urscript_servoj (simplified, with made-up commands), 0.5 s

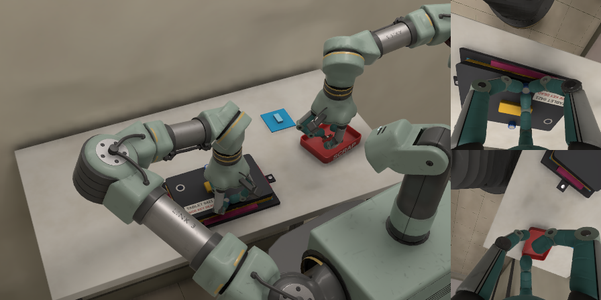R joints 122 38 -102 125 -95 100 -119, 371 -148 120, 0 0 -100, 99 -16 0, 9, tips 0 0 147, 17 9 108, -16 10 108. L joints 113 29 -109 120 -101 88 -171, 402 99 37, 0 0 -100, -61 79 0, 11, tips 0 14 132, 12 -7 132, -12 -7 132. Torso joints 247. Base. Camera -311 568 1081, 58 -38 -72, -53 -85 1
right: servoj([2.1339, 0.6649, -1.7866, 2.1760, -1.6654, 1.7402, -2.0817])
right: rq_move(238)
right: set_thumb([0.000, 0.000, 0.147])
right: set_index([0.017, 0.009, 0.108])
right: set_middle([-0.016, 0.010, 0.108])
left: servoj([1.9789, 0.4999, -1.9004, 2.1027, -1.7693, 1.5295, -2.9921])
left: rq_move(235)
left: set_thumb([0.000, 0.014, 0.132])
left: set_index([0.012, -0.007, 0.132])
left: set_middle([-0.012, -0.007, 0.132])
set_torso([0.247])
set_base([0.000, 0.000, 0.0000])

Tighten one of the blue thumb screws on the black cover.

right: set_thumb([0.000, -0.001, 0.147])
right: set_index([0.016, 0.009, 0.108])
left: servoj([1.9669, 0.5048, -1.8820, 2.1009, -1.7817, 1.5517, -2.7110])
left: rq_move(228)
left: set_thumb([0.000, 0.016, 0.132])
left: set_index([0.014, -0.008, 0.132])
left: set_middle([-0.014, -0.008, 0.132])
